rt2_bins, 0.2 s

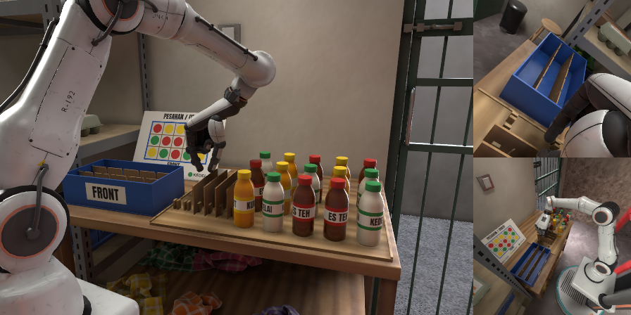R 580 6 119, 1 1 -100, -13 99 1, 2, tips 21 49 177, 23 83 178, 9 62 105, -14 57 94, -30 55 85. Camera -200 -496 379, 86 45 -25, 46 -89 0

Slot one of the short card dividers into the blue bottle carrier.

0 128 127 129 128 127 132 251 128 128 128 128 128 128 128 128 128 128 128 128 128 128 128
